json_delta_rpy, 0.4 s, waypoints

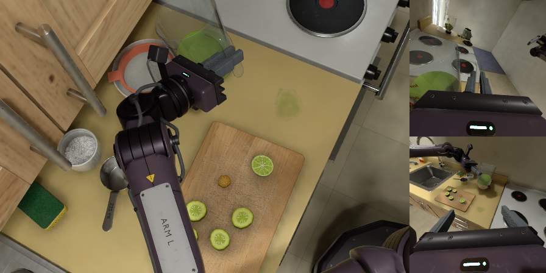R 367 11 365, 31 81 -50, 95 -29 11, 110. L 502 350 264, 43 -87 -24, -81 -48 33, 9. Camera 71 465 1011, 37 -3 -93, -29 -95 -9

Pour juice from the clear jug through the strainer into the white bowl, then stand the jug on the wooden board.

{"right": {"position": {"x": 0.0, "y": 0.0, "z": 0.2}, "rotation": {"roll": 0.1, "pitch": -0.1, "yaw": 0.0}}, "left": {"position": {"x": -13.2, "y": 36.6, "z": -3.6}, "rotation": {"roll": -7.8, "pitch": 12.0, "yaw": 6.4}, "grip": 0.00}}
